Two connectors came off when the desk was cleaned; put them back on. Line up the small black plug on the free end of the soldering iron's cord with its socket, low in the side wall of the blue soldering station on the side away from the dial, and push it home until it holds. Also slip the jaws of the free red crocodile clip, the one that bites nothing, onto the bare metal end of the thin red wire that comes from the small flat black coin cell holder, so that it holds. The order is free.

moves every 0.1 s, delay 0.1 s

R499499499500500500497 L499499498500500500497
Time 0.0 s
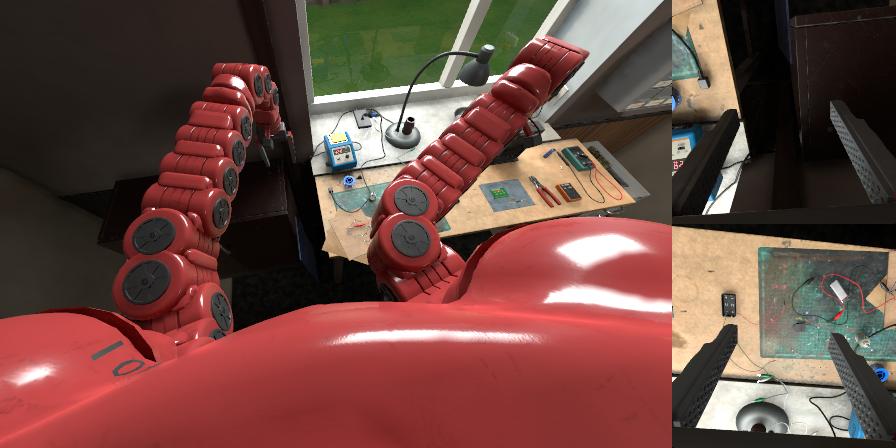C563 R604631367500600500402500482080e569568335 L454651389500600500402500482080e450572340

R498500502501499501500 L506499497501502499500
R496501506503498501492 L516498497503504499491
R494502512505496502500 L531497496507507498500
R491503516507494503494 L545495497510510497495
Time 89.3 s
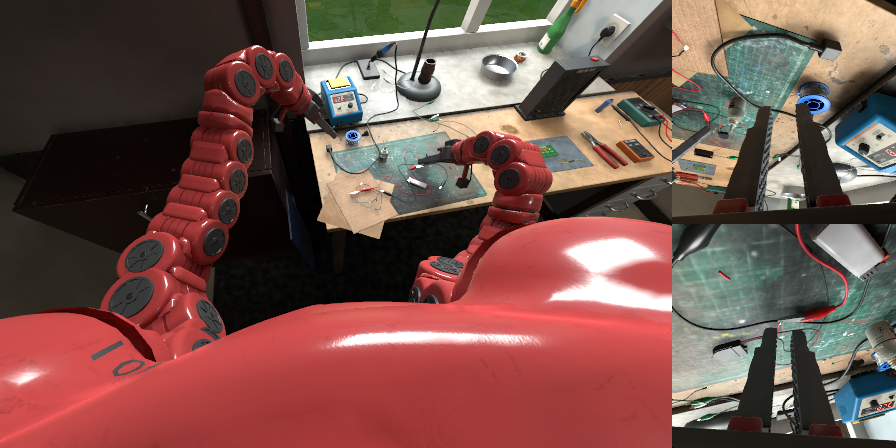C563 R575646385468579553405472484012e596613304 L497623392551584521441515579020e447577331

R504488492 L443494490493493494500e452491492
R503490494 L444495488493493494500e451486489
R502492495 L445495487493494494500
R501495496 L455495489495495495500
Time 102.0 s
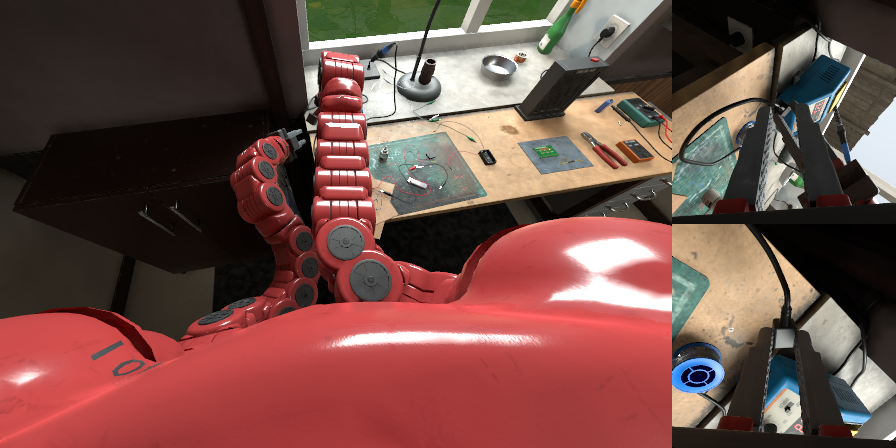C563 R492636415485591539430463560019e505575338 L475627395528546584470421553020e478620301

R499495503500514499500 L508500505517504510500
R500496503500514499500 L507501505517504509500
R499496502500514499500 L507501506517504509500
R499496502500514499500 L508502510513503507500
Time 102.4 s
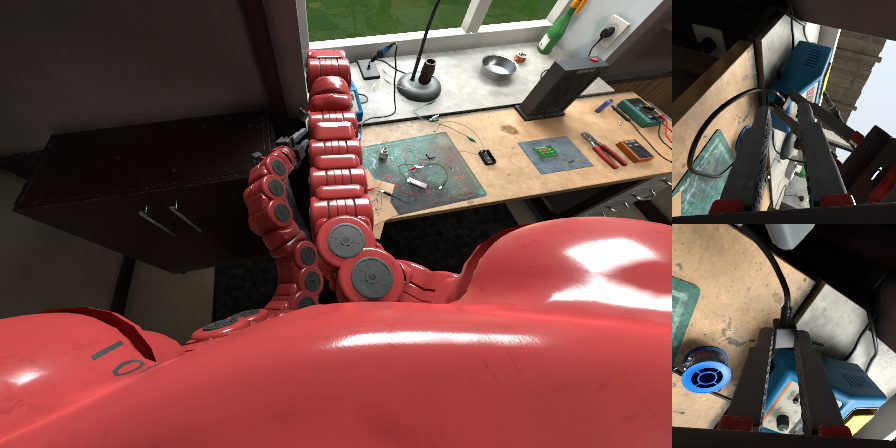C563 R492634416495591541443464574019e500575339 L479628397528528592485407534023e478631294

R498496502500514499500 L509505515508501504500
R500496502500513499500 L509508521
R500497501500512499500 L508507525
R499497500500510500500 L506505523e495496517
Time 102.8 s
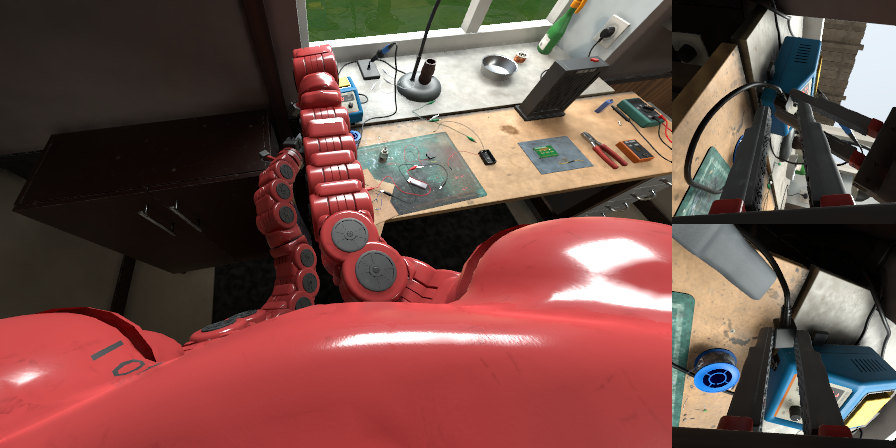C563 R491633417503591541455465582019e497574340 L482631404528523593489404527023e477634295

R500497500500508500500 L503502517
L502502508
hold
hold
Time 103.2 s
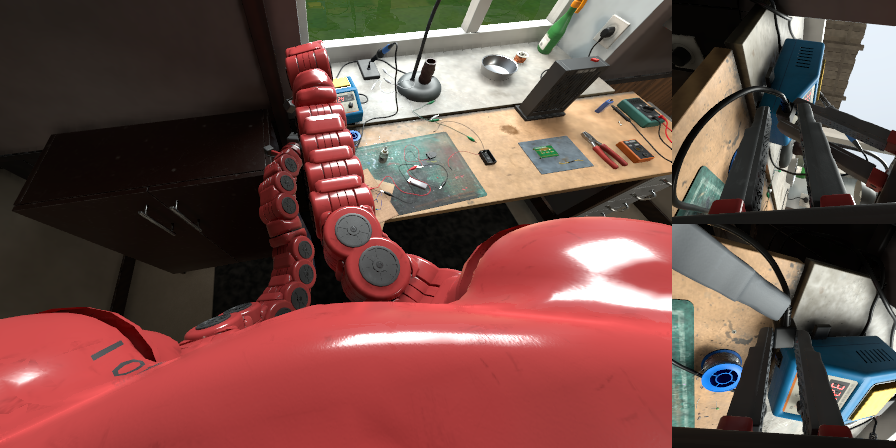C563 R491633418507591540462465586019e495573341 L483632410528523593489404527023e475633300

R500498499500500500500
hold
R500499499
L502499503
L503501510
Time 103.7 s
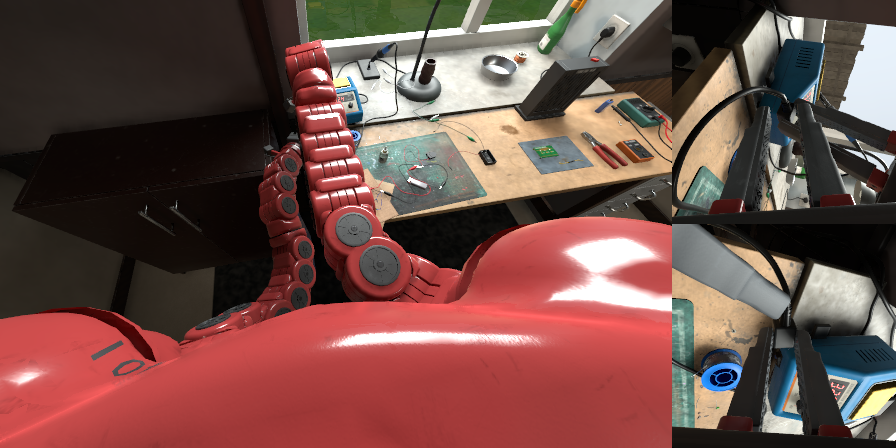C563 R491633418507591540462465586019e495573341 L483632410528523593488404527023e475633300

L504502515
L505503517
L504502514501500500500
R500498498 L503502510
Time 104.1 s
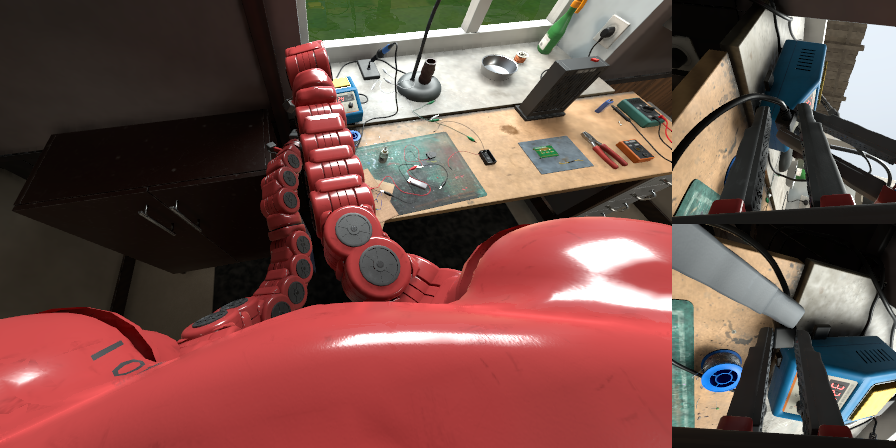C563 R491633418507591540462465586019e495573341 L484633415528523593488404527023e474632304

L502502505
hold
hold
hold
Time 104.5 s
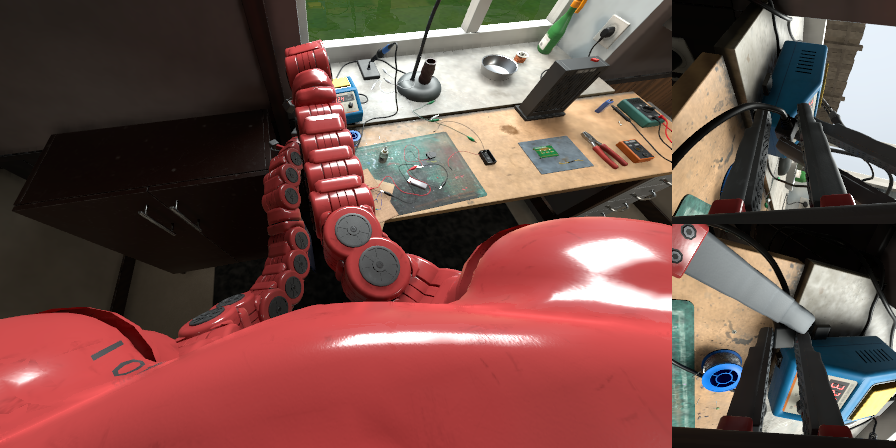C563 R491633418507591540462465586019e495573341 L485634418528522593488404526023e472632306

hold
hold
L501497499
hold
hold
L500499500
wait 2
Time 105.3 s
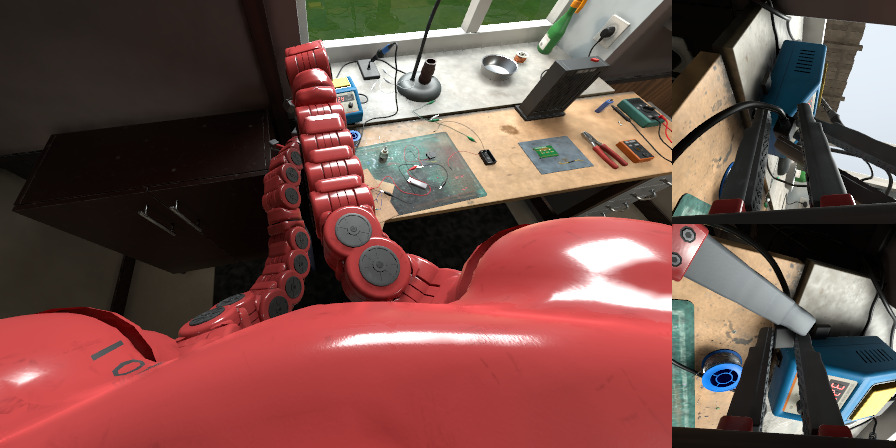C563 R491633418507591540462465586019e495573341 L486634418528522593488404526023e472632306

L500498498
L500498497
L500498497
hold
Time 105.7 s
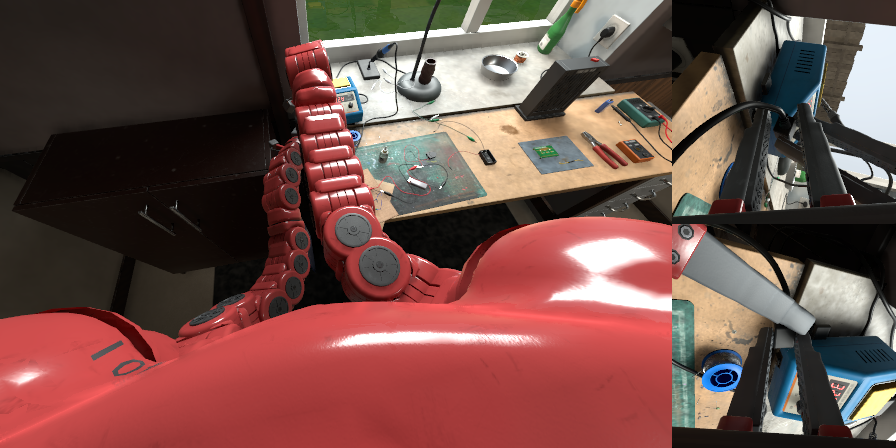C563 R491633418507591540462465586019e495573341 L485634417528522593488404526023e473632306

hold
L500499499500500500477
hold
hold
hold
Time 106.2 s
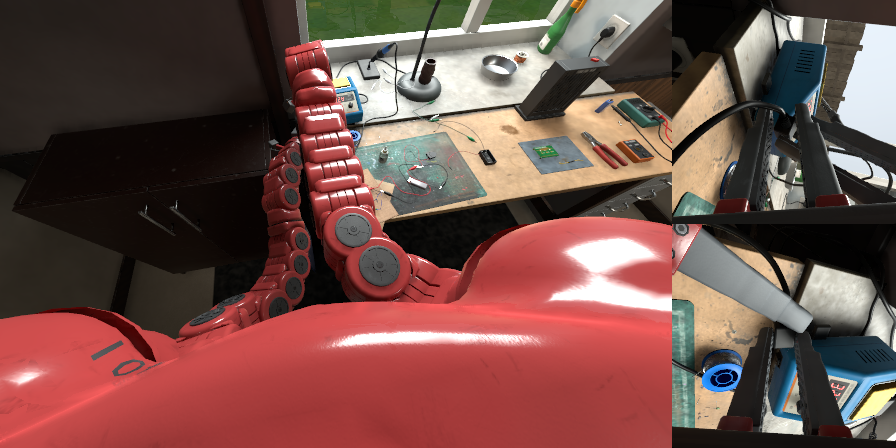C563 R491633418507591540462465586019e495573341 L485634417528522593488404527005e473632305

hold
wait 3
R500499499500500500510
R500499499500500500508
hold
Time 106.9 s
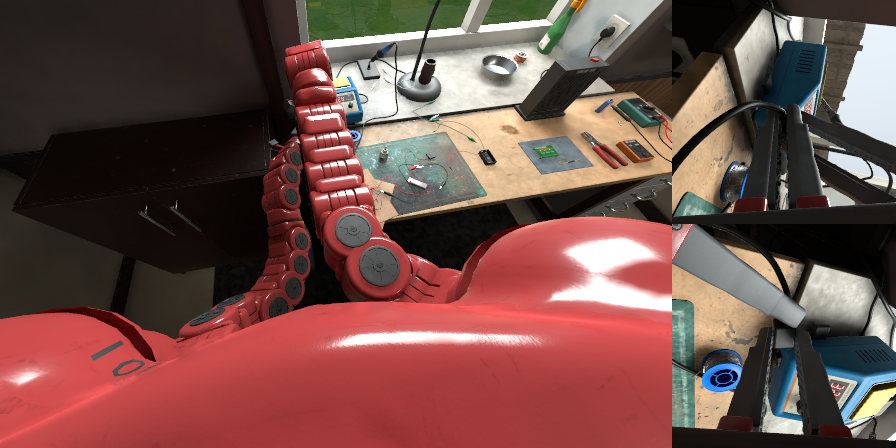C563 R491633418507591540462465586027e495573341 L485634417528522593488404527004e473632305

hold
hold
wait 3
R501497498
R500494496
